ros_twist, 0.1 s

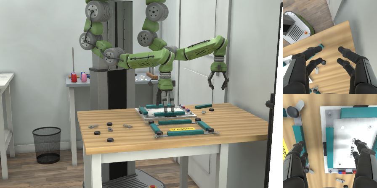R 443 -23 64, 0 0 -100, -93 37 0, 126, tips 18 -75 146, 18 74 147, -18 74 146, -18 -73 147. L 414 393 116, 0 0 -100, 71 71 0, 41, tips 19 29 147, 18 -28 147, -18 -28 146, -18 29 146. Base. Camera 1862 -1165 509, -80 56 -20, 57 82 0

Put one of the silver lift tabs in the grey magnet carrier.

right_twist: {linear: {x: 0.000, y: -0.023, z: 0.005}, angular: {x: -0.01, y: 0.01, z: -0.09}}
right_gripper: {position: 0.119}
right_thumb: {thumb_x: 0.000, thumb_y: 0.059, thumb_z: 0.002}
right_index: {index_x: 0.000, index_y: -0.059, index_z: 0.000}
right_middle: {middle_x: 0.000, middle_y: -0.049, middle_z: 0.000}
right_ring: {ring_x: 0.000, ring_y: 0.060, ring_z: 0.000}
left_twist: {linear: {x: 0.000, y: 0.000, z: 0.000}, angular: {x: 0.00, y: 0.00, z: 0.00}}
left_gripper: {position: 0.042}
left_thumb: {thumb_x: 0.000, thumb_y: 0.000, thumb_z: 0.000}
left_index: {index_x: 0.000, index_y: 0.000, index_z: 0.000}
left_middle: {middle_x: 0.000, middle_y: 0.000, middle_z: 0.000}
left_ring: {ring_x: 0.000, ring_y: 0.000, ring_z: 0.000}
cmd_vel: {linear: {x: 0.000, y: 0.000}, angular: {z: 0.00}}
